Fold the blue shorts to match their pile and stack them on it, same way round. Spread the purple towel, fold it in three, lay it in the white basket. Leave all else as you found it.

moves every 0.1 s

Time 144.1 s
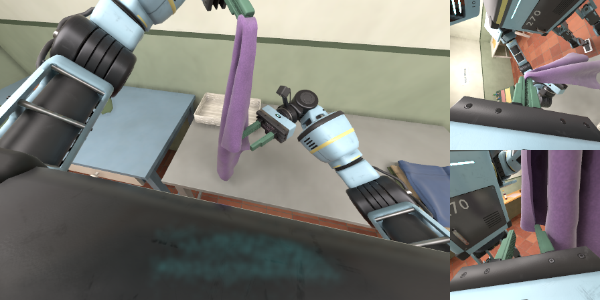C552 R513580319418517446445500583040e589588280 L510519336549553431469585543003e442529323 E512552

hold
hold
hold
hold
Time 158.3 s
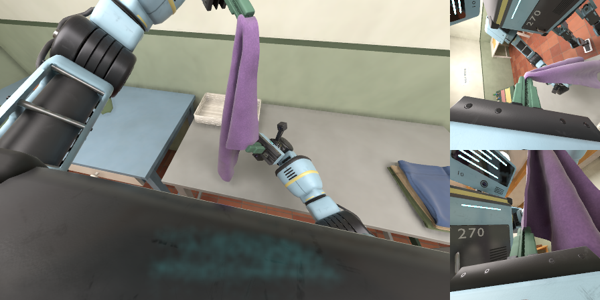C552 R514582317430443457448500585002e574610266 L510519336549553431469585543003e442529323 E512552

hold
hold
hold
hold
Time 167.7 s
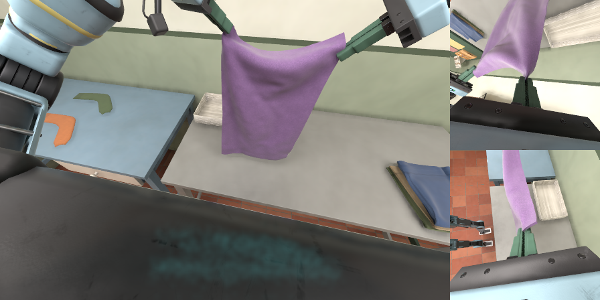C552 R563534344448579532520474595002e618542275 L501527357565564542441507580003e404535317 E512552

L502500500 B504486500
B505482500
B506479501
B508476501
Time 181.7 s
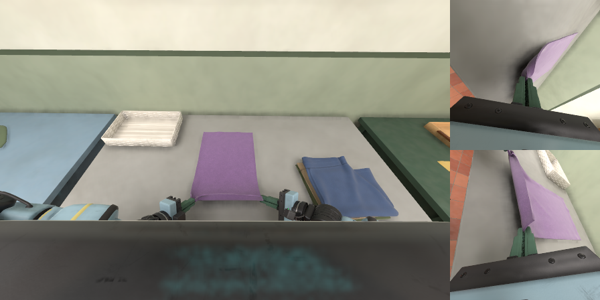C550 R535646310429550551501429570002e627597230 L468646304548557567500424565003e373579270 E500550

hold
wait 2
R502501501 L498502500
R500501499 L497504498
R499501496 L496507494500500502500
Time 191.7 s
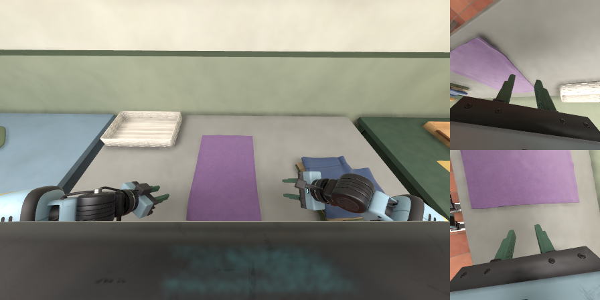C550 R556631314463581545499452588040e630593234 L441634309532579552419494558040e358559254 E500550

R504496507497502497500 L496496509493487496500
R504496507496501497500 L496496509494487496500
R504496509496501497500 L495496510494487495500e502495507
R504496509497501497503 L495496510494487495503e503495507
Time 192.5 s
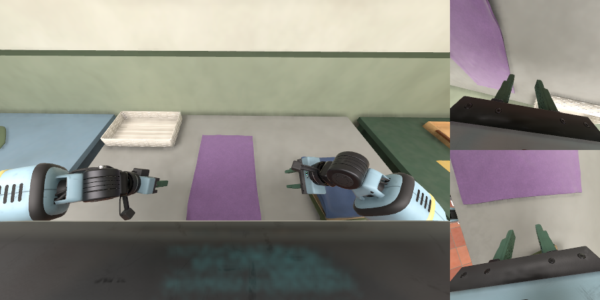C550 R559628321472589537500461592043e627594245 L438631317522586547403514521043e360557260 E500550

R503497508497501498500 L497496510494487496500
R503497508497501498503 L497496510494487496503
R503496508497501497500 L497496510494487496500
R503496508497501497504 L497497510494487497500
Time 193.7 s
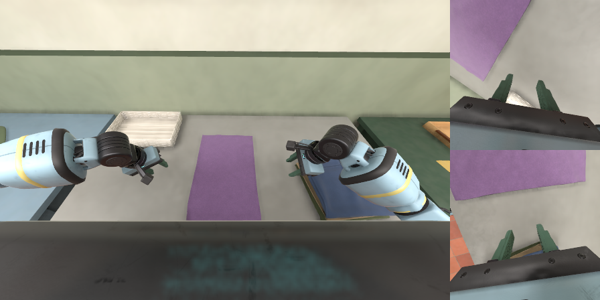C550 R562624331482595525500474597047e621594261 L435627330511594533412525460049e365556271 E500550

R502498507497501499500 L499498508495489498500
R501498507498501498500 L499498508495489498500
R501498507498500498500 L499498508495490498500
R501498506498500499503 L499498508495490498500
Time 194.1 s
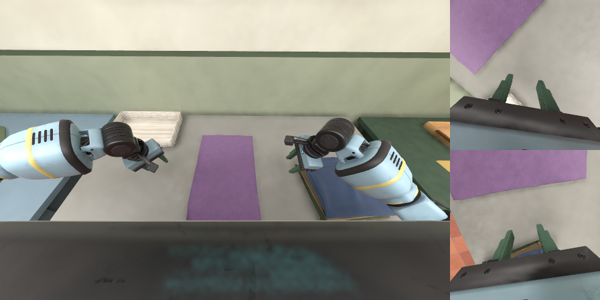C550 R563623334484596522500478598048e618594265 L434626334509596527420523445049e368556274 E500550

R501498506498501499500 L500498508496490498500
R500499506498501499500 L500498507496491498500e505496507
R500499506498500499500 L499498507496491499500
R501499505498500499500 L499498507497491499500
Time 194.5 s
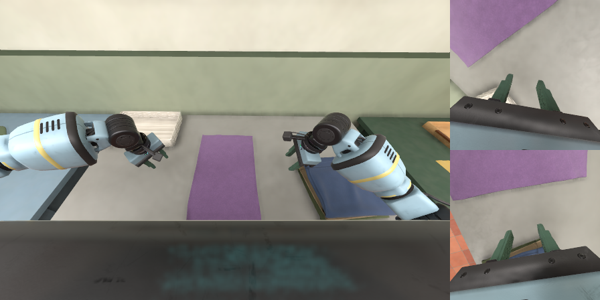C550 R563622337486597519501481598050e616594269 L434625337508597522429521432049e370555278 E500550

R501499505498500499500 L500499505497492499500
R500499504 L500499505497493499500
R500499502499501500500 L500499504498496499500
hold
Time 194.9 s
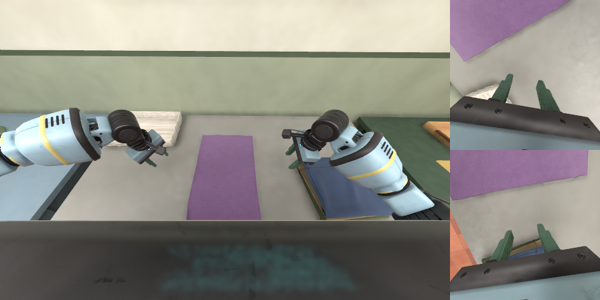C550 R563622338487598517501483599050e615593271 L434625339508598519436520426049e372556280 E500550

R500499501500500500500
hold
L500499500
R500499500e499504501
Re500506503 L500498500
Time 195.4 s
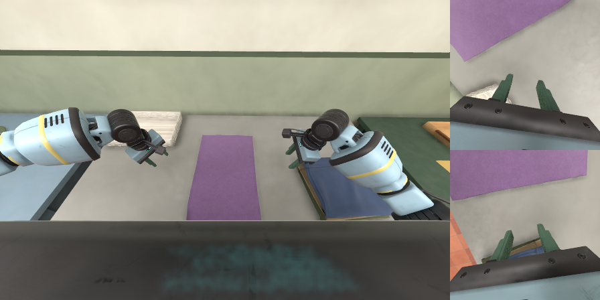C550 R563621338487598517501483599050e615593271 L434624339508598520436520426049e371555279 E500550

R500499500e502508505 Le496505502
Re503509507 Le495507503
R500498500e503512509 Le495510504
Re503515511 Le494513504
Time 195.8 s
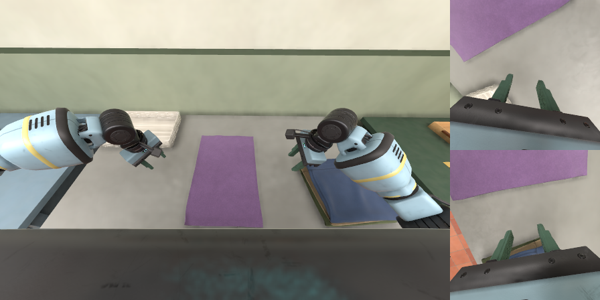C550 R563617332487598517501483599050e616593267 L434620333508598519436520426049e370554275 E500550

Re502516512 Le494515504
Re501517513 L500498500e495516504
Re501517514 Le495516504
Re500518515 Le496517504
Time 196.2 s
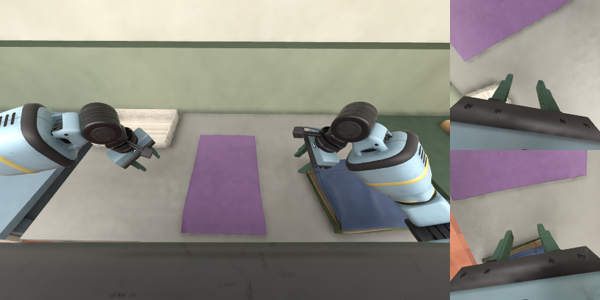C550 R563607324487598517501483599050e617590265 L434610325508598519436520426049e367551268 E500550

R500499501e499518515 L500499500e497517504
Re499516514 L500500500e497516504
R500500500e502512513 Le498516504
R500501500e506507513 L500500500e498516504
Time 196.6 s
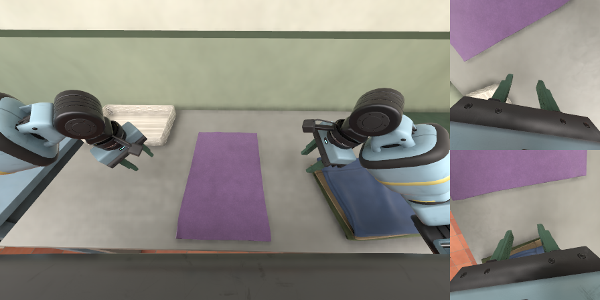C550 R563597319487598517501483599050e617588266 L434600319508598520436520426049e366549265 E500550

Re507505513 L500501499e499516504
Re506503511 Le499514504
R500500500e505501508 Le500510503
R500501500e504501505 Le500507502
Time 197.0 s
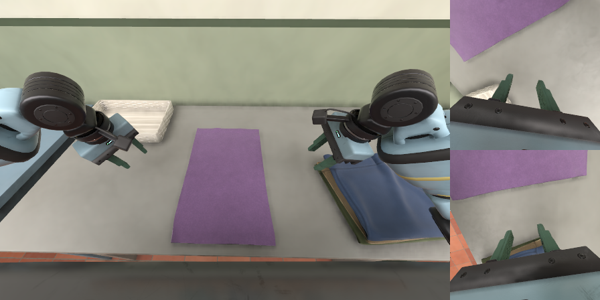C550 R563588315487598517501483599050e619579266 L434590315508598519436520426049e365545262 E500550

Re502501503 L500502500
hold
hold
hold
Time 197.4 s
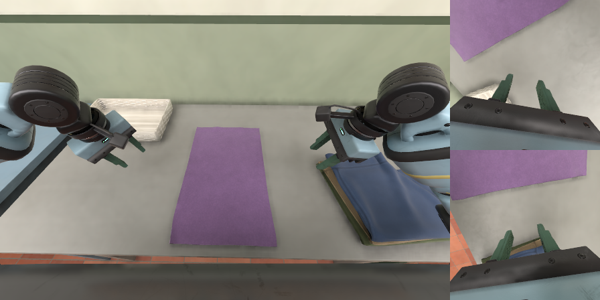C550 R563585314487598517501483599050e620577266 L434588314508598520436520426049e365544262 E500550

hold
hold
R499501500500500500497 L501501499500499500500
R495502495498500499500e500496503 L504501494498494500500
R490502489497500498496e500492506 L508502489496488500496
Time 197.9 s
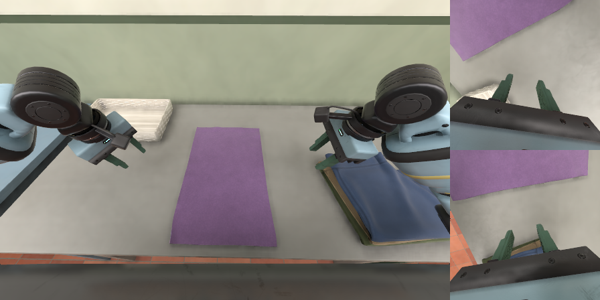C550 R562585313487598516501484599047e620576267 L435588313507598519438519423049e366544262 E500550

R487503486496500497500e500491507 L512503485495485500500
R486504484496501497500e498491508 L514504483495484500500
R484506482496501496500e497492508 L515505481495483501500
R483508480495500497496e495493509 L516507480494482500496
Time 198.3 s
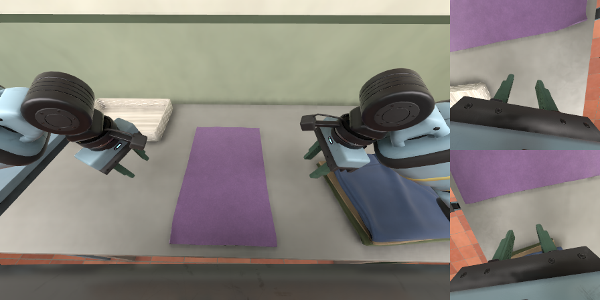C550 R557586307492599511502489599045e619572270 L440589307503599513456514411045e369543267 E500550

R482510479495500497500e496492509 L516510479494483500500
R481512478496500497500e497490509 L517512478495484500500
R481513477496501497500e497488509 L518513477495485500500
R482516476496501498497e496489508 L518515476495486500497
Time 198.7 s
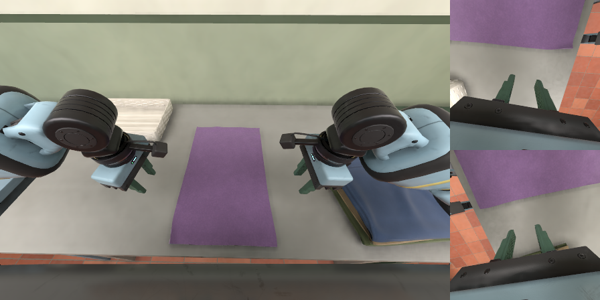C550 R548592296497600504502496600041e617568274 L448594296500600505482505402041e374546272 E500550

R482517476497500498500e494490509 L518516477496489500500
R482517476498500499500e494490509 L518517477497491500500
R482517477498500500500e493490509 L518517478498494500500
R483518477e492493509 L517517479499496500500
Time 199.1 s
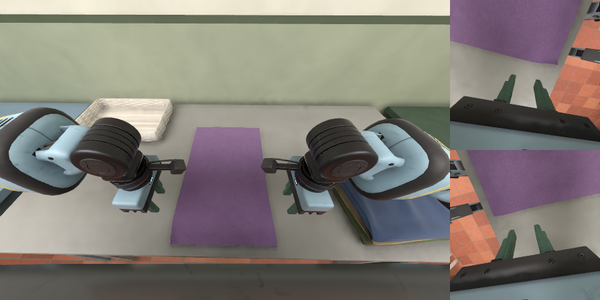C550 R540600286500600501502499600038e615564278 L456601286499600500496500400038e379550278 E500550

R484519478499500500500e489502509 L516519480
R485520478e487511507 L515520481
R487521480 L514521482
R488521481 L513521483
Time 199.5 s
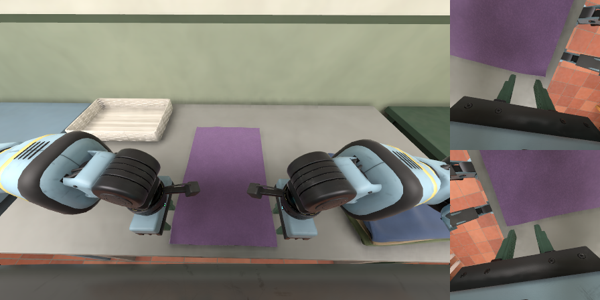C550 R534608277500600500502500600038e609567281 L463610277499600500498500400038e386556282 E500550

R490520483 L511520485
R492518485 L509518488
R495510492 L505511493
R498503497
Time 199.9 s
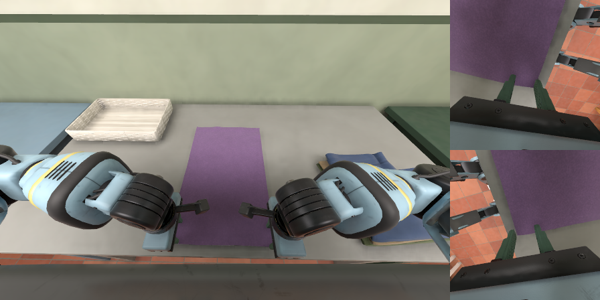C550 R530616271500600500502500600038e605573281 L466617272499600500498500400038e390562284 E500550

hold
hold
R499503502 L501503500
R499506503 L501506501500500499500
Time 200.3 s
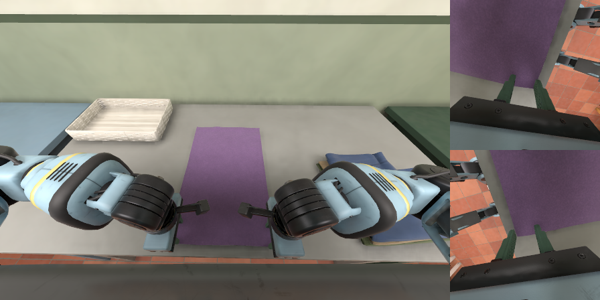C550 R530617271500600500502500600038e605573281 L467618272500600500498500400038e390562284 E500550

R499507503 L500507501
R499505503 L499506501
R499503502 L500503501
hold
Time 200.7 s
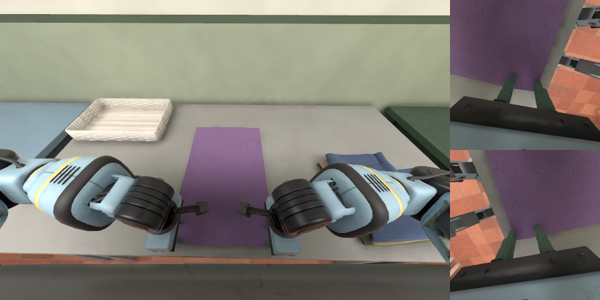C550 R530618272500600500502500600038e605574281 L466620273500600500498500400038e390563283 E500550

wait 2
L500501500
R500502500 L500502500
R500503500 L500503500
R500503500 L500503500
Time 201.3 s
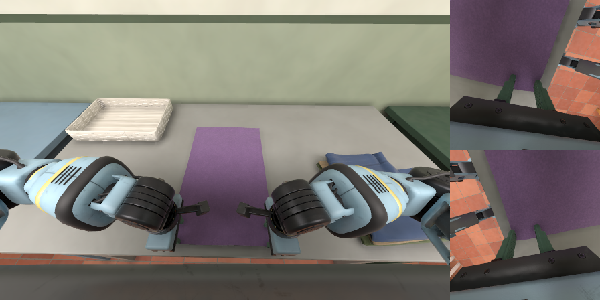C550 R529619272500600500502500600038e605575281 L467620273500600500498500400038e390564283 E500550

R500502500 L500503500
R500502500
R500503500 L500503500
R500503500
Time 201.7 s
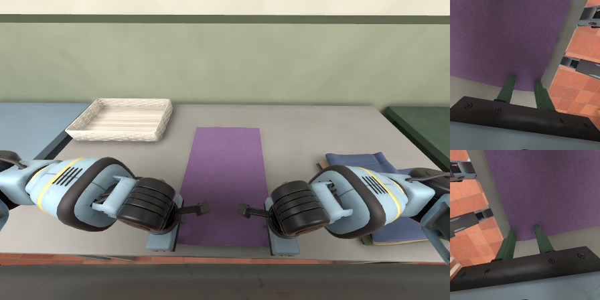C550 R529620272500600500502500600038e605575280 L467621273500600500498500400038e390564283 E500550

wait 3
R500503500
hold
hold
R500503500500500500490 L500502500500500500490
R500502500500500500490 L500502500500500500490
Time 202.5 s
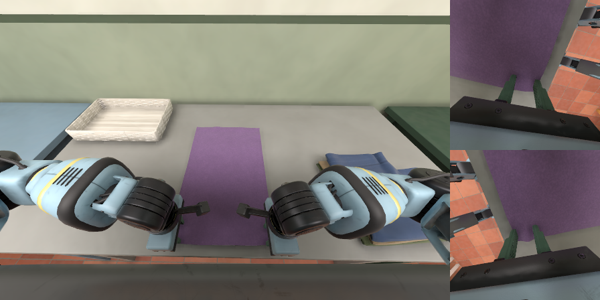C550 R529620272500600501502499600029e605575280 L467621273500600500498500400029e390564283 E500550

hold
R500503500499500500503 L500503500500500500503
R500503500499500500496 L500503500500500500496
R500502499
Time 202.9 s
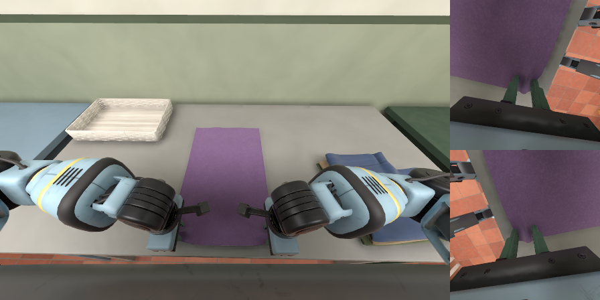C550 R529620272500600500502500600025e605575281 L467621273500600500498500400025e390564283 E500550

R500502500500500500500 L500502500
hold
R500503500500500500493 L500503500500500500492
hold
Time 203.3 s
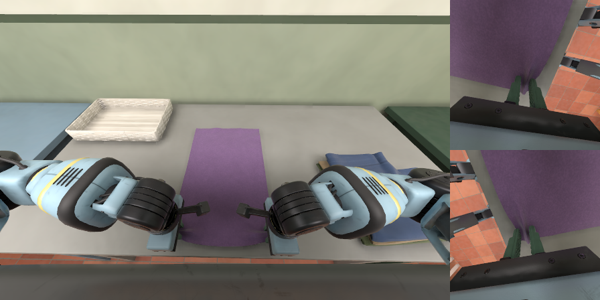C550 R529620272500600501502499600018e605575280 L467621273500600500498500400017e390564283 E500550

R500502499
L499502500
R500503500499500500494 L499502500500500500495
hold
R500502499500500500495 L500503499500500500494
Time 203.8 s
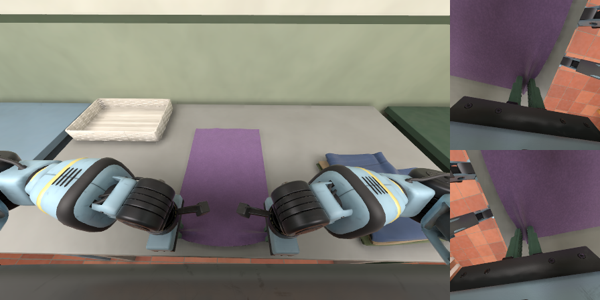C550 R529620272500600500502500600007e605575280 L467621273501600500498500400007e389564283 E500550

L500503499500500500494
hold
hold
R500503499 L500502500
hold
hold
L500503500
hold
R500502499
hold
L500502500
R500503499
hold
hold
L500503500
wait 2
L500502500
hold
R501502499
hold
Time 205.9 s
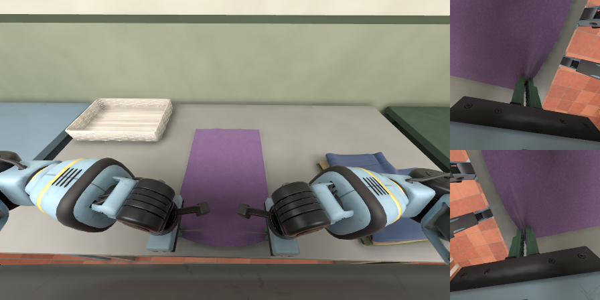C550 R529620272500600501502499600006e606575280 L467621273501600500498500400006e390564283 E500550

L500503500
R500503500
hold
L500502500
hold
hold
R500502499 L500503500
hold
hold
hold
R500503500 L500502500
hold
hold
L500503500
hold
R500502499
hold
R500503500
L500502500
hold
hold
L500503500
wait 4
R500502500 L500502500
hold
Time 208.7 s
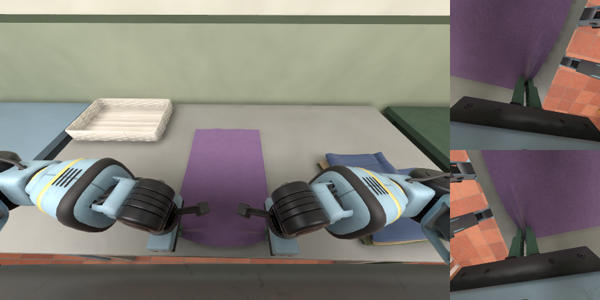C550 R529620272500600501502499600006e605575280 L467621273501600501498501400006e390564283 E500550

hold
R500503499 L500503500
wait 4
L500502500
hold
hold
R500497502 L500497502
R501492505499500499500 L500492505499501501500
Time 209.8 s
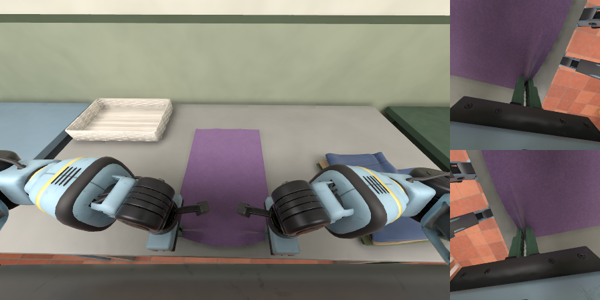C550 R529619272500600500502500600006e605575281 L467620273501600500498500400005e390564283 E500550

R501488508499501499500 L500489508
R500486510499501500495 L500486509500501500500
R500485510 L500485510500501500500
R501485511 L500485510
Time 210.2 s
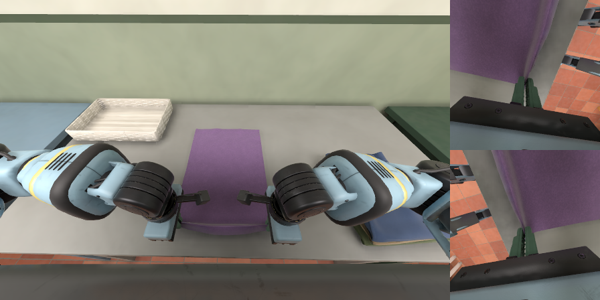C550 R530613277500600499503501600004e605571282 L467614277500600500496500400005e390560284 E500550

R501484512498501500500e501481506 L501484512498500500500
R500483514497500500500e502475508 L501483513497500500500
R500483515496500500500e501479506 L501482514496500500500
R501484515495500500500 L501483515494501500500
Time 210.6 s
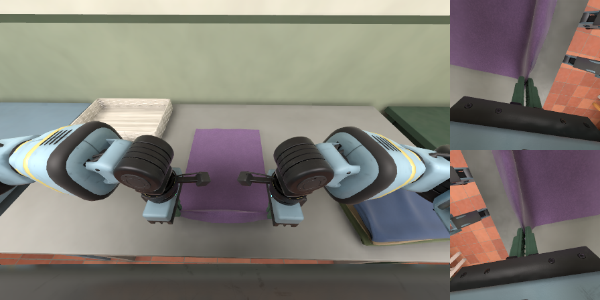C550 R530606282500600495504505600004e606563285 L467607282500600496496496400005e390556285 E500550

R501485516494500500500 L501484517494500501500
R501486518493500500500 L501486518493500501500
R501487520492500500500 L501487519492500500500
R501488521491500500500 L501488521492500500500
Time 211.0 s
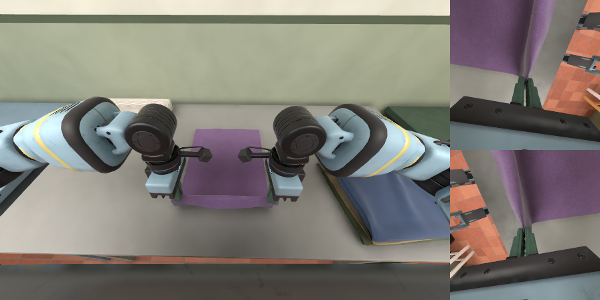C550 R530599291500599483504517599004e605559286 L467600292499599483496483401005e392552287 E500550

R501490522491500501500e495488505 L501490522491500500500
R501493523490500501500e495484506 L501492523490500500500
R501498523489500500500e492490507 L501497523489500501500
R501502522489500500500e489494507 L501502522489500501500e515500508
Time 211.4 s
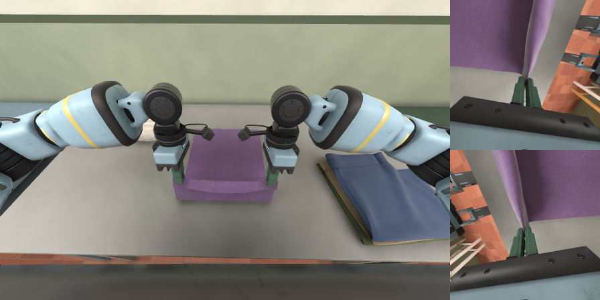C550 R531597301499595468503532595004e602554289 L468598301498595468496468405005e396551290 E500550

R501506522489500500500e488494507 L501505522489500500500e516496509
R501508522489500500500e486498508 L501507522489500500500e517494508
R501510520490500500500e484503507 L501510521490500501500e519499509
R501511519491500500500e484501507 L501511519491500501500e519499508
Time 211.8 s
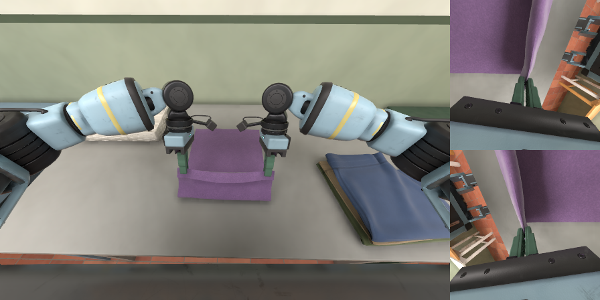C550 R531600310499588453503547588004e596554292 L468601311498588453496453412005e404550293 E500550

R501514517491500500500e484499507 L501513517492500500500e519498508
R500515516492500501500e483502507 L501514517493500500500e520502507
R500515515493500501500e482506505 L501515516493500500500e521508506
R501516513494500500500e481504505 L501516514493500500500e521510505
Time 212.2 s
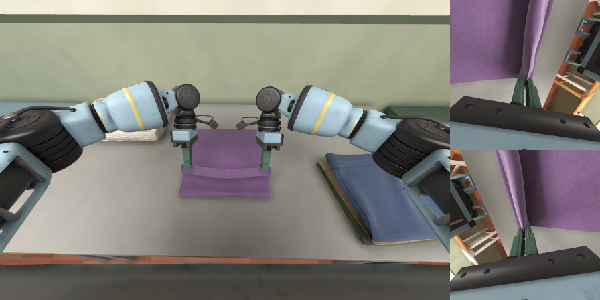C550 R531606317498583444503556583004e589555295 L469607317498583444496444417005e413552296 E500550

R501516512494500500500e481501506 L500515512494500501500e521505505
R500514511494500500500e480503506 L500515511494500501500e522503505
R500513510494500500500 L501513511495500500500e523504504
R500513509495500500500 L501513510496500500500
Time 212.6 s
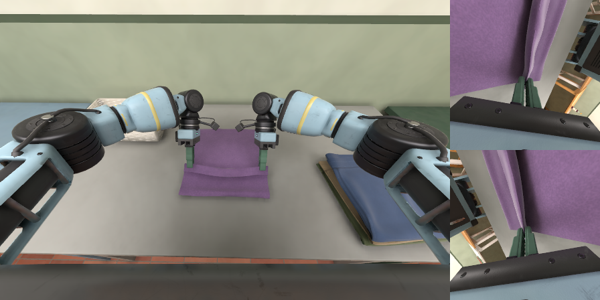C550 R531613322497577436503564577004e580557297 L469614323497577436497436423005e423554298 E500550

R501512509496500500500 L501512508496500500500
R501511507496500500500 L500511507496500500500
R500506503 L500506504
L500502501
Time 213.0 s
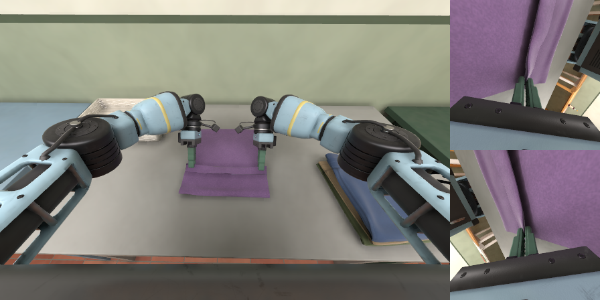C550 R532616324497574433503567574004e573560298 L469618325498574433497433426005e431558299 E500550

hold
R500500500
hold
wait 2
R500499501499500500510 L500499501500500501504
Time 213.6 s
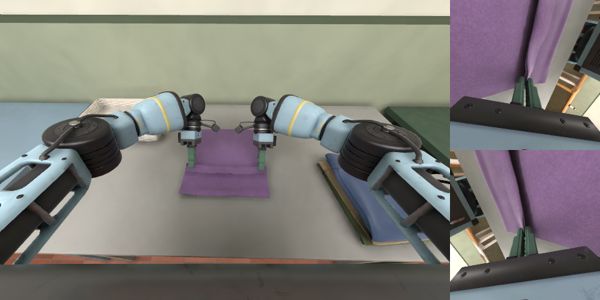C550 R532616325497574433503567574004e574560298 L469617325497574433497433426005e430557299 E500550

R500497502499500500514 L500497502500500500512
R500496503 L500496502
R500496503500500500508 L500496502500500500509
R500497503 L500497502
